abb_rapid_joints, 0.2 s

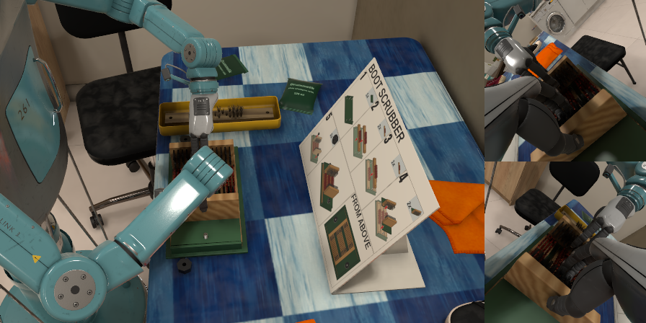R joints 45 27 -49 94 72 -74 -46, 441 -69 841, -2 1 -100, 0 100 1, 36, tips 15 20 124, 24 72 126, 7 72 125. L joints 58 34 -70 94 84 -59 -44, 441 68 841, 0 -3 -100, 2 100 -3, 37, tips 15 -20 124, 24 -72 125, 6 -72 125. Torso joints 313. Base. Camera 488 -765 1677, 4 69 -73, 100 -7 -2
T_ROB_R: MoveAbsJ [44.8,27.0,-48.6,93.9,72.4,-74.3,-45.7], vmax, fine, tool0;
T_ROB_R: g_MoveTo 36.5;
T_ROB_R: Set_thumb [15.1,20.5,124.4];
T_ROB_R: Set_index [23.6,71.9,125.8];
T_ROB_R: Set_middle [6.6,72.0,125.4];
T_ROB_L: MoveAbsJ [58.2,34.5,-69.6,94.5,84.1,-58.7,-43.9], vmax, fine, tool0;
T_ROB_L: g_MoveTo 36.5;
T_ROB_L: Set_thumb [15.3,-20.5,124.4];
T_ROB_L: Set_index [23.6,-72.1,125.2];
T_ROB_L: Set_middle [5.8,-72.0,124.9];
Set_torso [312.8];
Set_base [0.0,0.0,0.0];

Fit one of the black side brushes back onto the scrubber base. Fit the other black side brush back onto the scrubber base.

T_ROB_R: MoveAbsJ [44.8,26.7,-49.0,93.7,71.9,-74.2,-45.5], vmax, fine, tool0;
T_ROB_R: g_MoveTo 21.6;
T_ROB_R: Set_thumb [16.2,36.6,121.2];
T_ROB_R: Set_index [22.7,63.6,124.3];
T_ROB_R: Set_middle [6.1,65.0,123.2];
T_ROB_L: MoveAbsJ [58.4,34.0,-70.2,94.5,82.8,-58.9,-43.0], vmax, fine, tool0;
T_ROB_L: g_MoveTo 22.1;
T_ROB_L: Set_thumb [16.3,-35.9,121.3];
T_ROB_L: Set_index [22.8,-64.0,123.5];
T_ROB_L: Set_middle [6.4,-65.3,122.6];
